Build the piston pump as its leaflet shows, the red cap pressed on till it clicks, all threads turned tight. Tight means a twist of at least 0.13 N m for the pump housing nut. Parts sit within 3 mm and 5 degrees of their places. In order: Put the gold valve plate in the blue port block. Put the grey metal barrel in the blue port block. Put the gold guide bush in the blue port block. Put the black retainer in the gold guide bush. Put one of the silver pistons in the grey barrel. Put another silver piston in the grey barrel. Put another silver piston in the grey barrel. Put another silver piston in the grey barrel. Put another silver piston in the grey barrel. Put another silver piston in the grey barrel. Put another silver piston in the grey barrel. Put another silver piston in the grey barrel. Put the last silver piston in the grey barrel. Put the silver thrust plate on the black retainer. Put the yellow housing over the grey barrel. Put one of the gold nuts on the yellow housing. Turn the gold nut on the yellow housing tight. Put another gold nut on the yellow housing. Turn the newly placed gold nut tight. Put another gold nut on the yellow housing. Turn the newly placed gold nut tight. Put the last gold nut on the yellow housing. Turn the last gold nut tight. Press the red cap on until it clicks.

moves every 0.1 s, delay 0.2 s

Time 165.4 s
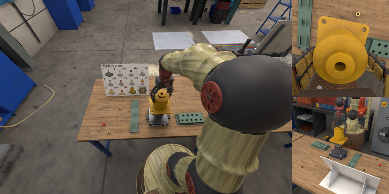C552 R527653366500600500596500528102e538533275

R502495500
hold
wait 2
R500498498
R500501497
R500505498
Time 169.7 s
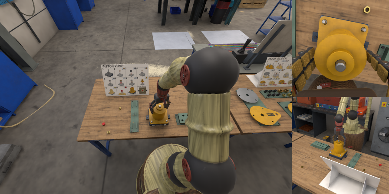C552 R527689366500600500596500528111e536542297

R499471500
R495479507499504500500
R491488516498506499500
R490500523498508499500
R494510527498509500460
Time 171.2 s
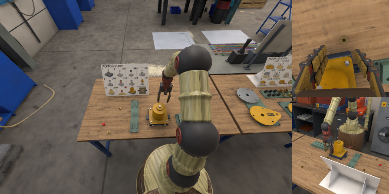C552 R539700395499599490599500489063e540558327

R503502501501502499500
hold
hold
hold
hold
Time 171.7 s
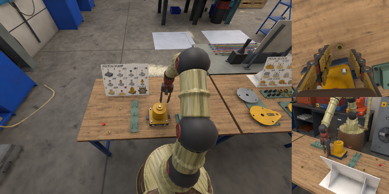C552 R542705398498599489598500483045e542562331

hold
R499498499
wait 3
R500499498501498500488
R500499498501495500500
R499499498502492500500
R499499498502488500500
R499500497503485500500
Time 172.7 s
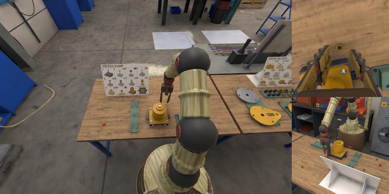C552 R542705398499600490599500487045e542562331

R499501496504483500500
R498501496504483500500
R498500497504483500500
R499503497503484500500
R499507497503485501500
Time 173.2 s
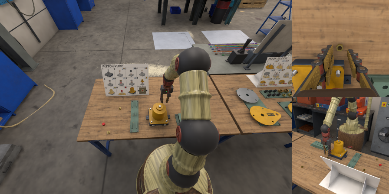C552 R542706398500600496599500514033e541560329

R499513497502488501500
R499517499502492501500
R500518499501496500500
R500515499
R500511498
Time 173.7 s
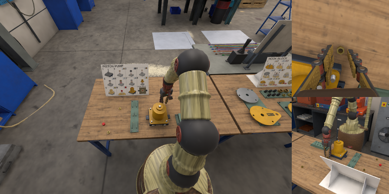C552 R541712397500600499594500533033e541562330

R499507498501500500480
R500503498
hold
hold
hold
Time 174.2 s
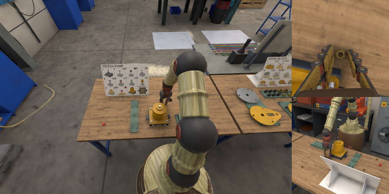C552 R542718397500600500594500535031e541565332

hold
hold
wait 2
R499494499500500500490
R499490499500499500500
R499487499500495500500
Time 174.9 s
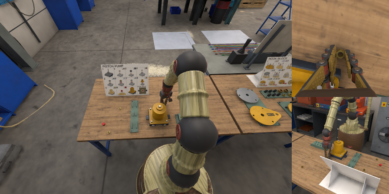C552 R542718397500600500594500535019e541565332

R500487499500491500500
R500484499500486500500
R500481499500482500500
R500480498500480500500
R500480497500480500500
